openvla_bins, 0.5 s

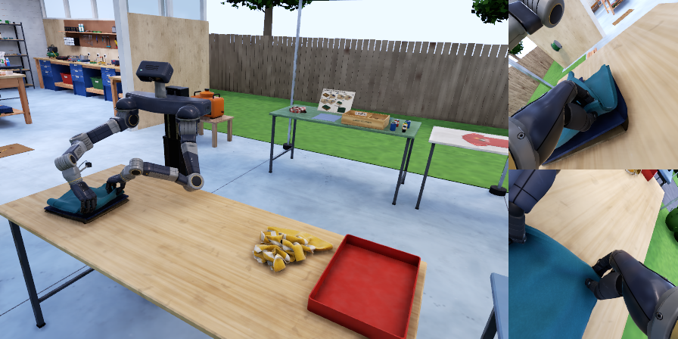R -783 184 1525, -23 87 43, 90 36 -24, 1, tips 21 45 122, 21 62 126, 5 59 125, -13 55 122, -28 55 109. L -713 121 1689, -24 87 43, 90 36 -24, 1, tips 11 -44 121, 20 -60 126, 3 -62 126, -12 -58 121, -27 -55 109. Base. Camera 1627, 4 -93 -37

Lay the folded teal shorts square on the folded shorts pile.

130 129 127 128 128 128 0 128 128 128 128 128 128 128 128 128 128 128 128 128 128 128 134 129 126 128 128 128 0 128 128 128 128 128 128 128 128 128 128 128 128 128 128 128 128 128 128
